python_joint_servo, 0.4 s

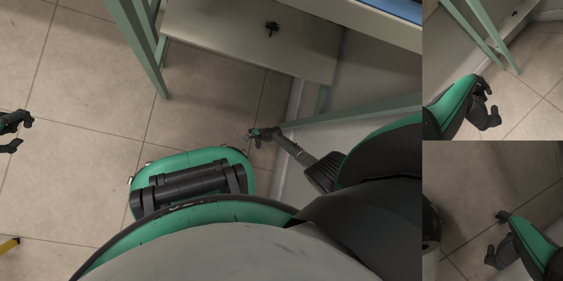R joints 16 24 -21 43 23 -28 9, 184 -376 76, -64 -6 -77, 77 -12 -63, 86, tips 18 28 107, 26 137 104, 4 120 123, -9 40 66, -21 39 60. L joints -32 44 39 126 84 -51 -50, 379 368 480, 0 0 -100, -77 64 -1, 16, tips 17 -25 106, 17 -69 108, 7 -44 74, -10 -40 66, -21 -39 59. Torso joints 5. Base. Head -15 59. Camera 262 -18 942, -1 -13 -99, -22 -97 13
right.servo_j([0.283, 0.412, -0.364, 0.756, 0.398, -0.488, 0.152])
right.gripper.move(0.086)
right.move_thumb(0.018, 0.028, 0.107)
right.move_index(0.026, 0.137, 0.104)
right.move_middle(0.004, 0.120, 0.123)
right.move_ring(-0.009, 0.040, 0.066)
right.move_little(-0.021, 0.039, 0.060)
left.servo_j([-0.553, 0.770, 0.674, 2.198, 1.460, -0.882, -0.875])
left.gripper.move(0.016)
left.move_thumb(0.017, -0.025, 0.106)
left.move_index(0.017, -0.069, 0.108)
left.move_middle(0.007, -0.044, 0.074)
left.move_ring(-0.010, -0.040, 0.066)
left.move_little(-0.021, -0.039, 0.059)
torso.move(0.005)
base.move(0.000, 0.000, 0.000)
head.move(-0.262, 1.025)

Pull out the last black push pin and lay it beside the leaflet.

right.gripper.move(0.088)
right.move_thumb(0.017, 0.028, 0.107)
right.move_index(0.027, 0.142, 0.099)
left.move_thumb(0.017, -0.026, 0.106)
left.move_index(0.017, -0.068, 0.108)
left.move_middle(0.007, -0.044, 0.073)
